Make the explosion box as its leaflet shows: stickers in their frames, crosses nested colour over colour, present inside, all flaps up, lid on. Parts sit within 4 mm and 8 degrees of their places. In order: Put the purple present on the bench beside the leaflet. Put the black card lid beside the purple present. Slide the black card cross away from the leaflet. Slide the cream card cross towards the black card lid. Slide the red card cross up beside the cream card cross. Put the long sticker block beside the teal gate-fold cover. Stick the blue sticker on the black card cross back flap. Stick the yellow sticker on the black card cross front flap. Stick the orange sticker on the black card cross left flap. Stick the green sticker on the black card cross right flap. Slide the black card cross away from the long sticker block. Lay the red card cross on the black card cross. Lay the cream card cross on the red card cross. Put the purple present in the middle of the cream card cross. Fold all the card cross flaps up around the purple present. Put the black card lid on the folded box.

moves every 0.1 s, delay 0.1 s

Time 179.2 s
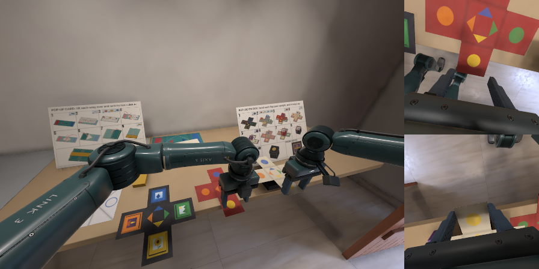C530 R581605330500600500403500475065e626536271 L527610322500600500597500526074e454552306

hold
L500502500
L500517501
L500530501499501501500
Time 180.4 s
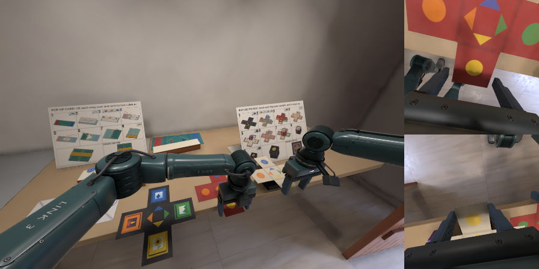C530 R581605330500600500403500475065e626536271 L527621322499600499597501525087e455558305

hold
L500500500500500500497
hold
L500500500500500500497
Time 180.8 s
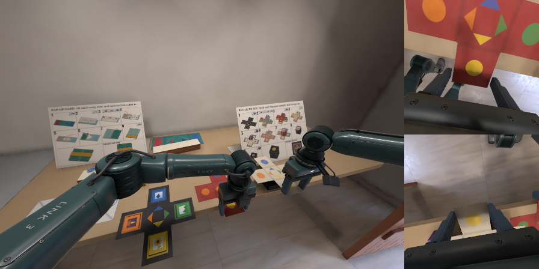C530 R581605330500600500403500475065e626536271 L527621322499600499597501525081e455558305

hold
L500500500500500500497
hold
L500500500500500500497
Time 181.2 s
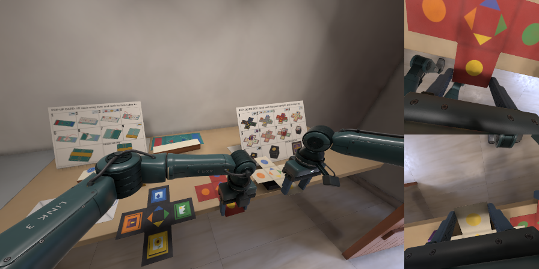C530 R581605330500600500403500475065e626536271 L527621322499600499597501525075e455558305

hold
L500500500500500500497
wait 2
L500486500
L497473499
L485468492
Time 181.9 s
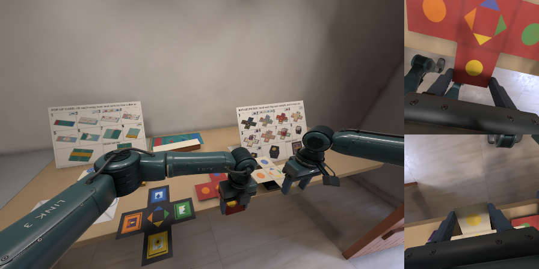C530 R581605330500600500403500475065e626536271 L527617322499600499597501525073e455556305

L472472484
L463481480
L457491476500500500500
L455497475
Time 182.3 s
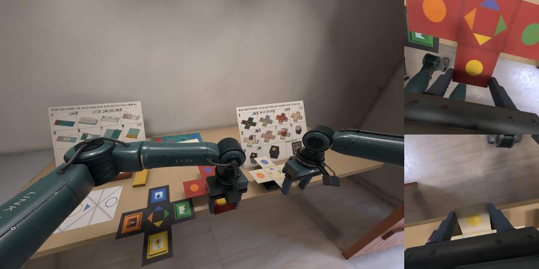C530 R581605330500600500403500475065e626536271 L514607315500600500597500525073e443550306

L455501475
L456503474
L456506474
L457513476
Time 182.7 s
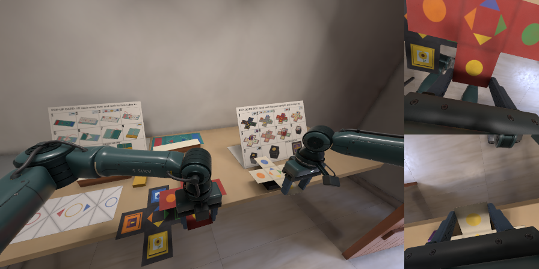C530 R581605330500600500403500475065e626536271 L495607304500600500597500525073e422550304

L462519479
L477514486
hold
hold
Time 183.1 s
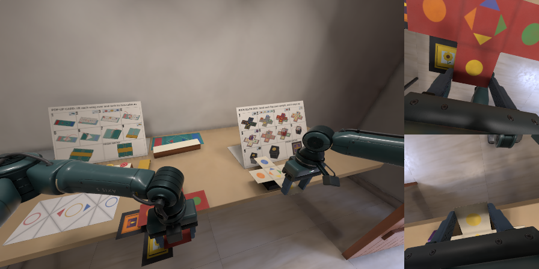C530 R581605330500600500403500475065e626536271 L482613296500600500597500525073e408553298

hold
L483506497
L467512493
L465514492
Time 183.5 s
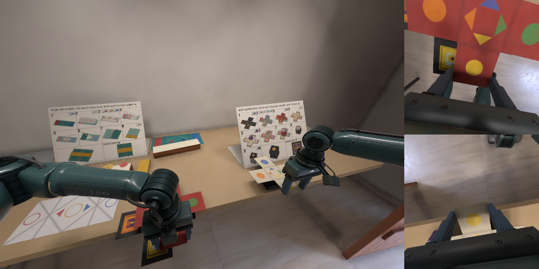C530 R581605330500600500403500475065e626536271 L477614295500600500597500525073e405554296

L473513494
L485511497
L495509498
L499505500
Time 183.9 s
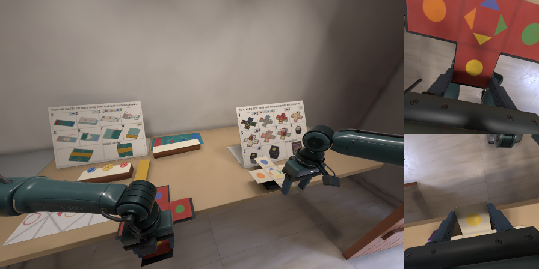C530 R581605330500600500403500475065e626536271 L467620293500600500597500525073e393556288

L500502500500500500515
L500500500
Le501497501
hold
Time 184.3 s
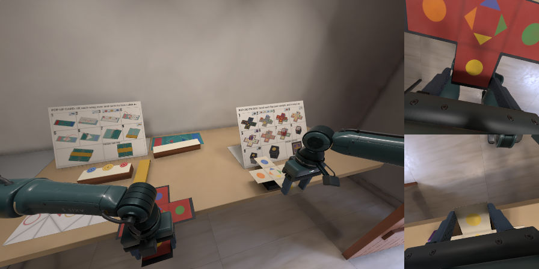C530 R581605330500600500403500475065e626536271 L467621293500600499597500525088e393557288

L501498500
L500488500
L500476500
L500463500
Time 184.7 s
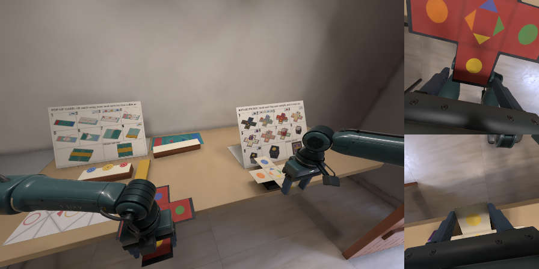C530 R581605330500600500403500475065e626536271 L467617293500600500597500525088e393555288

L500457500
L499472500
L499491500
hold
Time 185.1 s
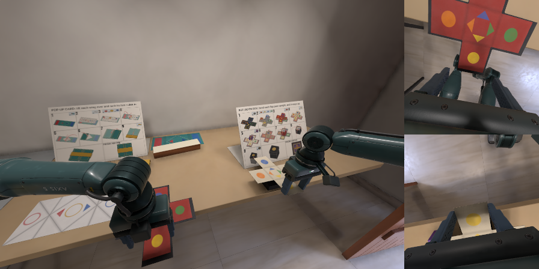C530 R581605330500600500403500475065e626536271 L467603293500600500597500525088e393547288

hold
R479501493 L480498499500500501522
R457503487 L460495499e465493466
R449503484501500500500 L451494498e459492454
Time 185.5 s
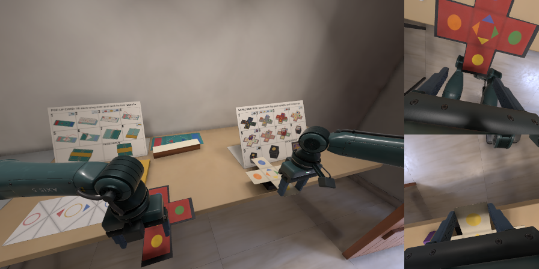C530 R574606327500600500403500475065e625536272 L461602293499600500597501525097e389547286

R450503484501500500500 L452495498
R451503484 L454495498501500500500
R451503485501500500500e474493530 L453494498
R450503485e470492531 L452494498
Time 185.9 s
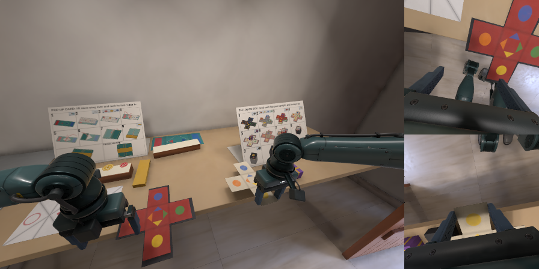C530 R552607320500600501403501475065e617533283 L440600292500600500597500525110e373545264

R451503484e465492531 L453494498
R451503484501500500500 L453494499
R451503485 L453494499
R450503485 L452494498
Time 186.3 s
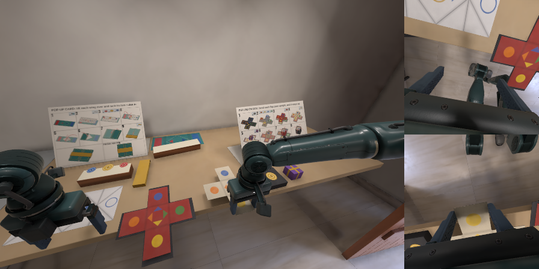C530 R530608313501600503403502475065e602530297 L419597291500600500597500525110e366545241

R450503485501500501500e452499524 L455495498
R450503485e451498520 L473497499
R451503485501499501500e449501516 L492499500
R451504485501499500500e448503513
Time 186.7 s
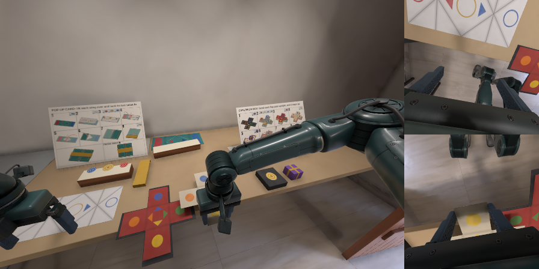C530 R508610307501600503403501475065e581529308 L404595290500600500597500525110e365545226

R450503485e446503509
R451503484501500500500
R454503485501500501500 L500500500
R471502491
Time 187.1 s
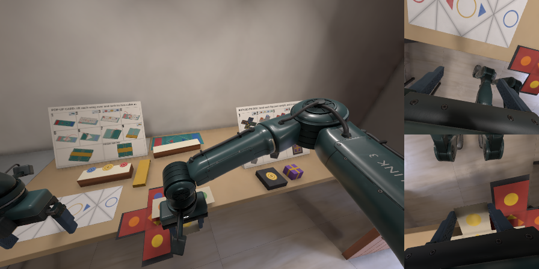C530 R486611299501600504403502475065e558531312 L404595290500600500597500525110e365545226

hold
hold
hold
hold
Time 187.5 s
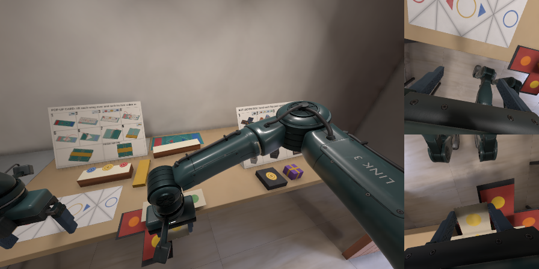C530 R482611298500600505403501475065e550532312 L404595290500600500597500525110e365545226

hold
hold
R500500501
hold
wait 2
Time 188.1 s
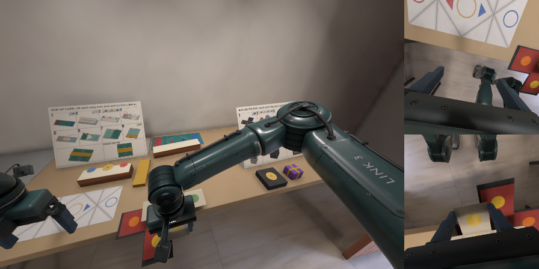C530 R482611298500600505403501475065e551532312 L404595290500600500597500525110e365545226

R484505494
R468511489
R466513488
R473512491e470507494
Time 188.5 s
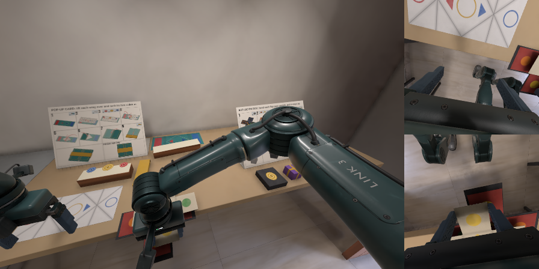C530 R473614295500600504403502475065e543535312 L404595290500600500597500525110e365545226

R485511495
R494509498
R499506500
R500502501501500500515
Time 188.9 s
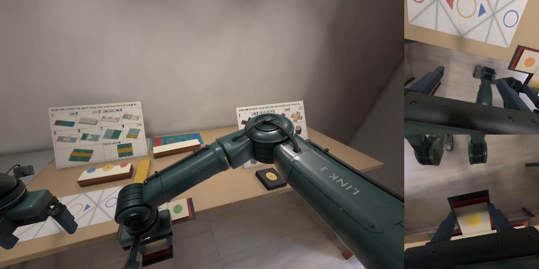C530 R467619293501600504403502475065e535538310 L404595290500600500597500525110e365545226

hold
hold
hold
R500497500
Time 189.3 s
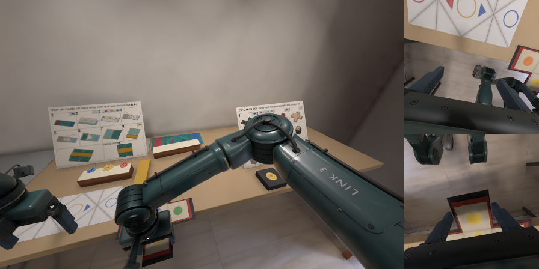C530 R467619293501600505403502475080e534538310 L404595290500600500597500525110e365545226

R500487500
R500476500
R500463499
R500457499
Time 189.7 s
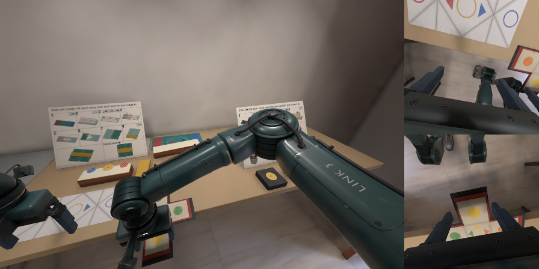C530 R467612293500600505403502475080e535535310 L404595290500600500597500525110e365545226

R500472499
R500491500
hold
hold
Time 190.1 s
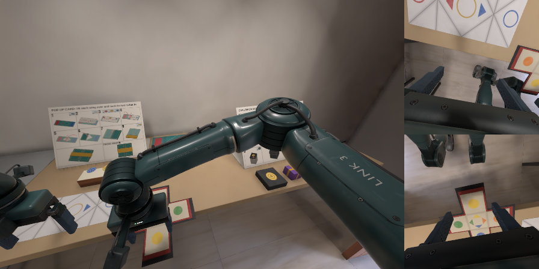C530 R467601293500600505403502475080e537529310 L404595290500600500597500525110e365545226

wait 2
B499499504
B495494516
B491488533
B486481548
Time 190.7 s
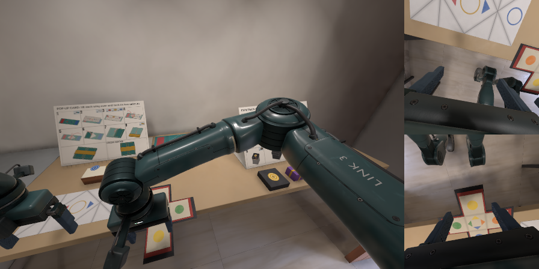C530 R467602293501600505403502475080e538529309 L404596290500600500597500525110e365545228

B483477558
B482475564
B482475565
B483476561
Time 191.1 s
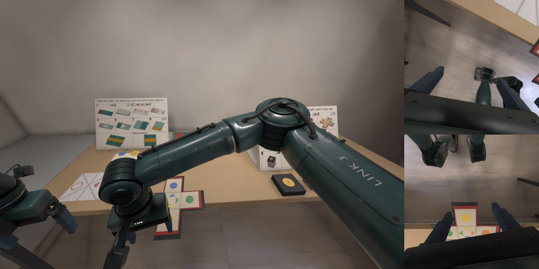C530 R467602293501600505403502475080e538530310 L404595290500600500597500525110e364545231

B486480551
B490486537
B494493521
hold
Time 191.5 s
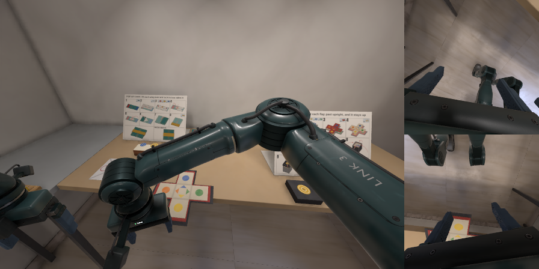C530 R467602293501600505403502475080e537530310 L404595290500600500597500525110e365545228

hold
hold
hold
hold
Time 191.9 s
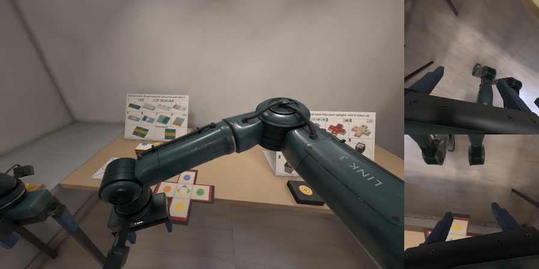C530 R467602293501600505403502475080e537529310 L404595290500600500597500525110e365545226

R521500505500507500500
R542499510500514501500
R551499512500517502500
R550499512499517501500e552495502
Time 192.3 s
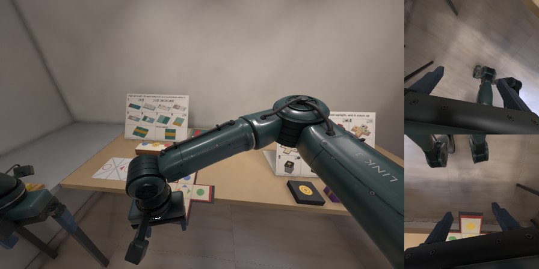C530 R479601296500600505401501488080e546529311 L404595290500600500597500525110e365545226

R549499512499516500500e551495498
R549499512499516500500e551495494
R550500512499517500500
R549499512500517500500
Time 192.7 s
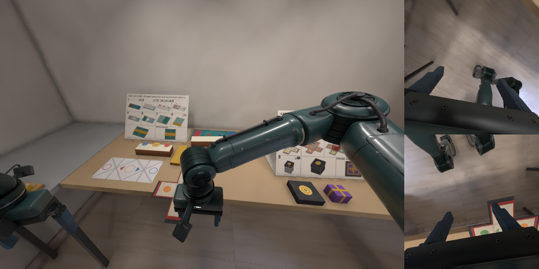C530 R501601302500600504401499514080e570527311 L404596290500600500597500525110e365545226

R549499511500516500500
R549499511500516501500
R549500512499517501500e549502474
R549499512499517500500
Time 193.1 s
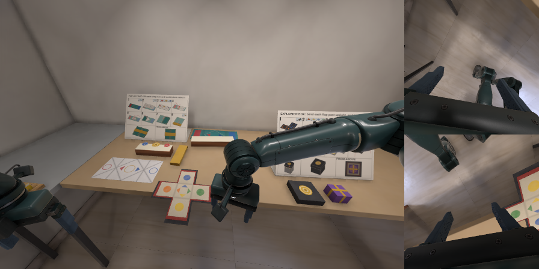C530 R523601307500600504408498538080e593528303 L404596290500600500597500525110e365545226

R549499512500516500500
R549500511500516500500
R549500511499517500500
R549499512499517500500
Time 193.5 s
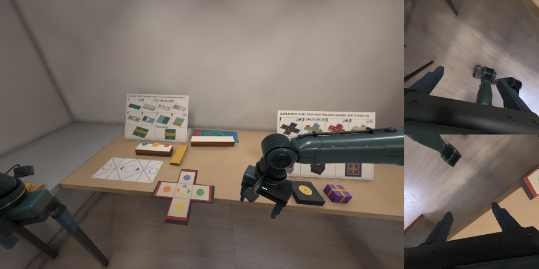C530 R545601312500600503421498561080e612531289 L404596290500600500597500525110e365545226

R549499512500516500500e526508465
R549499512500516500500e521507467
R548499512499516500500
R548500512499517500500
